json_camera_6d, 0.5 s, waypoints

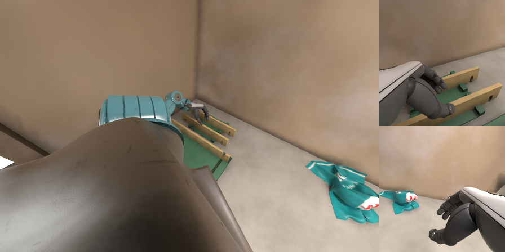R 505 433 217, 22 18 96, 89 -44 -12, 34, tips 15 22 124, 21 71 125, 4 71 125. L 86 -33 734, 43 83 36, -65 56 -51, 34, tips 15 -22 125, 21 -71 126, 4 -71 125. Base. Head 69 48. Camera 607, 0 -67 -74
{"right": {"position": [0.505, 0.433, 0.217], "rotation": [-0.403, -0.879, 0.255, 0.889, -0.442, -0.120], "gripper": 0.034, "thumb": [0.015, 0.022, 0.124], "index": [0.021, 0.071, 0.125], "middle": [0.004, 0.071, 0.125]}, "left": {"position": [0.086, -0.033, 0.734], "rotation": [0.626, 0.011, -0.780, -0.648, 0.563, -0.513], "gripper": 0.034, "thumb": [0.015, -0.022, 0.125], "index": [0.021, -0.071, 0.126], "middle": [0.004, -0.071, 0.125]}, "base": [0.000, 0.000, 0.000], "head": [1.202, 0.831]}

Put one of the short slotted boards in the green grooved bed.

{"right": {"position": [0.505, 0.433, 0.217], "rotation": [-0.403, -0.879, 0.255, 0.889, -0.442, -0.119], "gripper": 0.034, "thumb": [0.015, 0.022, 0.124], "index": [0.021, 0.071, 0.125], "middle": [0.004, 0.071, 0.125]}, "left": {"position": [0.086, 0.009, 0.779], "rotation": [0.626, 0.010, -0.780, -0.648, 0.563, -0.513], "gripper": 0.034, "thumb": [0.015, -0.021, 0.125], "index": [0.021, -0.071, 0.126], "middle": [0.004, -0.071, 0.125]}, "base": [0.000, 0.000, 0.000], "head": [1.201, 0.831]}
